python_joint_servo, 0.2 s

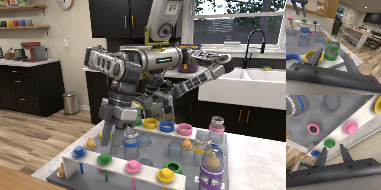R joints 110 50 -117 55 -93 87 -95, 543 -522 150, 4 -34 -94, 99 12 0, 41. L joints 89 4 -123 119 -42 -36 -55, 247 -205 94, 5 -98 -17, -100 -5 0, 68. Torso joints 452. Base. Camera 968 -669 450, -81 49 -33, 52 85 -2
right.servo_j([1.921, 0.873, -2.038, 0.952, -1.625, 1.511, -1.651])
right.gripper.move(0.041)
left.servo_j([1.561, 0.068, -2.146, 2.085, -0.730, -0.625, -0.962])
left.gripper.move(0.068)
torso.move(0.452)
base.move(0.000, 0.000, 0.000)

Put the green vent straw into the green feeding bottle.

right.servo_j([1.906, 0.923, -2.045, 1.005, -1.641, 1.479, -1.636])
left.servo_j([1.560, 0.070, -2.146, 2.085, -0.732, -0.624, -0.961])
